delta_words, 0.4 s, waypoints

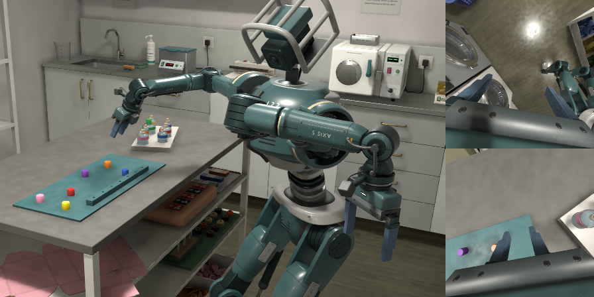R -379 591 1906, -44 87 23, 45 -1 89, 39. L 312 503 943, 0 100 0, -39 0 92, 110. Base. Camera 706, 1 32 95, 100 -4 0

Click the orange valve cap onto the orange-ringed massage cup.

R left 18 down 22 near 74 ccw 2 tipleft 1 L right 0 B500501500
